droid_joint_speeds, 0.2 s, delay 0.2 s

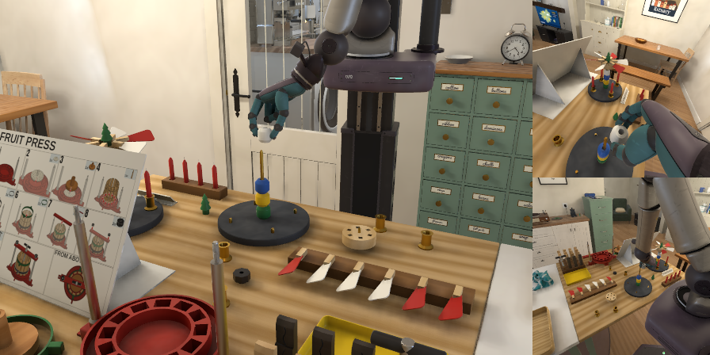R joints -13 37 -23 131 83 -27 20, 417 -174 224, 41 -9 -91, -21 -98 0, 27, tips 15 27 124, 24 68 125, 6 69 125, -10 42 56, -22 41 51. Torso joints 841. Base. Camera 1442 183 537, -88 -31 -36, -32 95 -3

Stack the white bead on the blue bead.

[0.12, 0.03, 0.07, -0.26, 0.79, 0.06, -0.97, 0.87, 0.000, 0.000, 0.000, 0.000, 0.000, 0.000, 0.000, 0.000, 0.000, 0.000, 0.000, 0.000, 0.000, 0.000, 0.000, 0.000, 0.000, 0.000, 0.00]
